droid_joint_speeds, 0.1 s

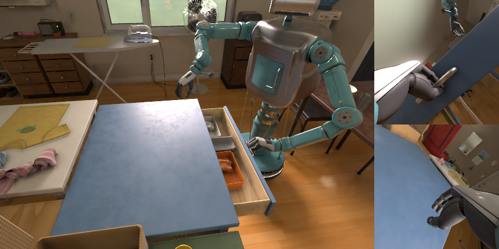R joints 102 29 -105 93 46 -63 82, 629 -116 215, 11 0 -99, 99 -2 11, 23, tips 15 28 124, 21 66 126, 4 66 126. L joints 30 54 -84 88 -100 -58 154, 460 246 31, 76 -30 -58, -54 21 -82, 0, tips 14 -41 123, 22 -47 123, 4 -45 122. Torso joints 252. Base. Camera 1082 727 785, -38 -68 -63, -87 49 1

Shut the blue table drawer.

[0.00, 0.00, 0.00, 0.00, 0.00, 0.00, 0.00, 0.77, 0.000, 0.000, 0.000, 0.000, 0.000, 0.000, 0.000, 0.000, 0.000, 0.15, -0.18, 0.06, -0.18, 0.05, 0.18, 0.02, 1.00, 0.000, 0.000, 0.000, 0.000, 0.000, 0.000, 0.000, 0.000, 0.000, 0.000, 0.000, 0.000, 0.00]
